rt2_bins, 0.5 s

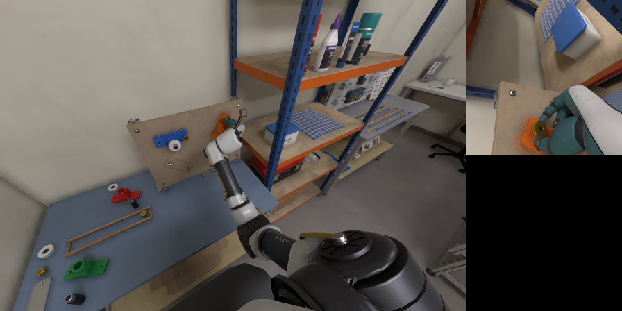R 636 -349 1181, 100 -1 0, -1 -87 -50, 10, tips 11 29 125, 17 64 126, 7 44 73, -9 40 66, -21 40 60. Base. Head -30 42. Camera 66 -45 1544, 64 -37 -67, -50 -87 0

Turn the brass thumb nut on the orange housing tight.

0 128 128 128 128 128 128 212 122 119 129 132 136 129 128 128 128 128 128 128 128 128 128 128 128 128 128 128
